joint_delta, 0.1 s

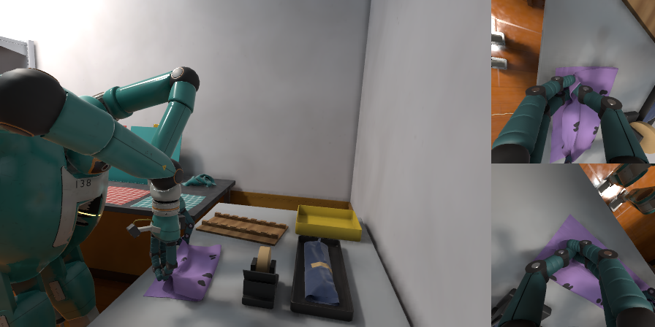R joints 97 53 -102 107 90 -62 -64, 419 -145 39, -2 -1 -100, -73 68 1, 0, tips 0 -3 145, 12 -1 144, -12 8 148. L joints 121 23 -128 118 -116 50 138, 393 60 33, 37 10 -92, 92 14 38, 0, tips 0 5 145, 12 -5 147, -12 -3 148. Torso joints 477. Base. Camera 694 -788 420, -15 98 -17, 99 16 5

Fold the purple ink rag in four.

R509474501468539459482500t500514492i500494497m500485493 L502502501504501501500500t500486493i500513494m500513494
